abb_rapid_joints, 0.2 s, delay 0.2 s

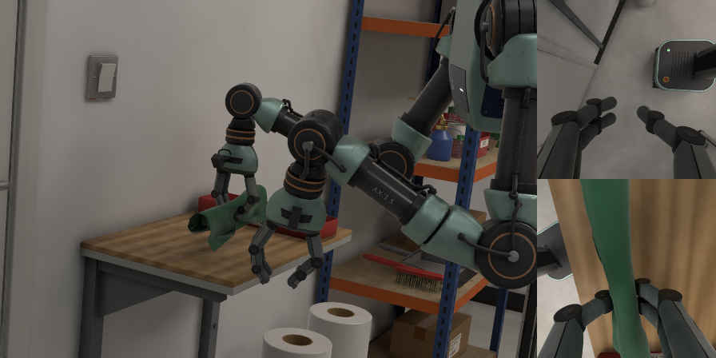R joints 20 0 92 0 -112 25, 515 -235 941, 0 0 -100, 91 -42 0, 0, tips 0 -12 143, 12 1 145, -12 2 144. L joints -7 8 127 22 -110 10, 382 210 958, 14 -22 -97, -99 0 -14, 26, tips 0 22 145, 12 -21 147, -12 -21 146. Torso joints 825. Base. Camera 319 1548 1355, 7 -98 -18, -99 -9 11
T_ROB_R: MoveAbsJ [20.3,-0.3,92.1,-0.1,-112.2,24.8], vmax, fine, tool0;
T_ROB_R: g_MoveTo 0.0;
T_ROB_R: Set_thumb [0.0,-12.4,142.5];
T_ROB_R: Set_index [11.5,1.5,144.8];
T_ROB_R: Set_middle [-11.5,2.0,144.5];
T_ROB_L: MoveAbsJ [-7.3,8.4,127.1,21.8,-109.6,10.3], vmax, fine, tool0;
T_ROB_L: g_MoveTo 26.0;
T_ROB_L: Set_thumb [0.0,22.2,145.4];
T_ROB_L: Set_index [11.5,-20.7,146.5];
T_ROB_L: Set_middle [-11.5,-21.0,146.5];
Set_torso [824.8];
Set_base [0.0,0.0,0.0];

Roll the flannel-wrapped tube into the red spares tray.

T_ROB_R: MoveAbsJ [20.5,-0.3,91.8,0.0,-112.1,24.8], vmax, fine, tool0;
T_ROB_R: Set_thumb [0.0,-2.4,138.5];
T_ROB_R: Set_index [11.5,-7.9,140.5];
T_ROB_R: Set_middle [-11.5,-8.0,140.4];
T_ROB_L: g_MoveTo 25.9;
T_ROB_L: Set_thumb [0.0,21.7,145.4];
T_ROB_L: Set_index [11.5,-20.8,146.5];
T_ROB_L: Set_middle [-11.5,-21.1,146.4];
Set_base [0.2,-0.1,0.0];
